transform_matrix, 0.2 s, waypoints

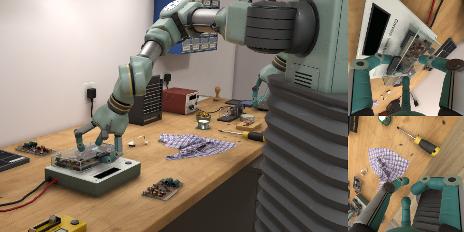R 521 -1 920, 36 29 -89, -68 -57 -46, 9, tips 0 0 147, 16 9 109, -16 10 108. L 307 564 845, 36 35 -86, -30 92 25, 60, tips 0 38 139, 33 -19 140, -33 -19 140. Camera -817 650 1215, 94 -25 -23, -25 -97 4
right matrix: 0.641 -0.680 0.356 0.521 -0.767 -0.571 0.291 -0.001 0.006 -0.460 -0.888 0.920; gripper: 0.009; thumb: 0.000 0.000 0.147; index: 0.016 0.009 0.109; middle: -0.016 0.010 0.108
left matrix: -0.883 -0.296 0.363 0.307 -0.164 0.921 0.352 0.564 -0.439 0.251 -0.862 0.845; gripper: 0.060; thumb: 0.000 0.038 0.139; index: 0.033 -0.019 0.140; middle: -0.033 -0.019 0.140

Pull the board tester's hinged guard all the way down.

right matrix: 0.641 -0.680 0.356 0.521 -0.767 -0.571 0.291 -0.001 0.005 -0.460 -0.888 0.920; gripper: 0.010; index: 0.017 0.009 0.109; middle: -0.016 0.010 0.109
left matrix: -0.883 -0.297 0.364 0.307 -0.165 0.921 0.352 0.564 -0.440 0.251 -0.862 0.842; thumb: 0.000 0.038 0.140
